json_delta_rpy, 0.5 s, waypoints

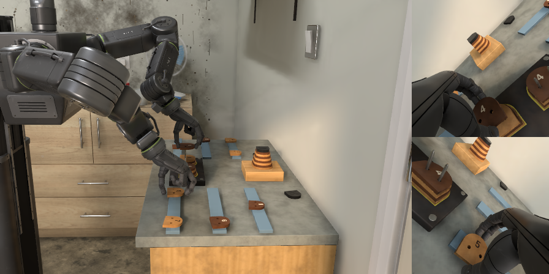R 409 -167 17, 0 0 -100, 100 4 0, 47, tips 13 9 105, 20 69 105, 5 68 105, -8 33 56, -18 33 50. L 440 46 76, 0 2 -100, -100 0 0, 40, tips 13 -11 104, 20 -64 105, 6 -64 105, -8 -35 47, -18 -34 43. Base. Camera 439 -1103 423, 5 96 -27, 100 -4 2

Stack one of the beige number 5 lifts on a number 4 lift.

{"right": {"position": {"x": 0.0, "y": -0.1, "z": -1.5}, "rotation": {"roll": 0.0, "pitch": -0.1, "yaw": 0.0}, "grip": 0.33, "thumb": {"thumb_x": 0.0, "thumb_y": 3.8, "thumb_z": -0.5}, "index": {"index_x": 0.1, "index_y": -5.5, "index_z": 0.1}, "middle": {"middle_x": 0.0, "middle_y": -4.4, "middle_z": 0.7}, "ring": {"ring_x": 0.0, "ring_y": -0.1, "ring_z": 0.0}, "little": {"little_x": 0.2, "little_y": 0.0, "little_z": 0.1}}, "left": {"position": {"x": -0.2, "y": 0.0, "z": -32.9}, "rotation": {"roll": 0.1, "pitch": 0.0, "yaw": 0.0}, "grip": 0.32, "thumb": {"thumb_x": 0.7, "thumb_y": -12.7, "thumb_z": -1.6}, "index": {"index_x": -0.8, "index_y": 6.7, "index_z": -1.0}, "middle": {"middle_x": -0.1, "middle_y": 6.8, "middle_z": -1.8}, "ring": {"ring_x": -0.1, "ring_y": -0.2, "ring_z": -0.3}, "little": {"little_x": 0.9, "little_y": -0.2, "little_z": 0.6}}, "base": {"forward": -0.1, "left": -0.1, "turn_left": 0.0}}
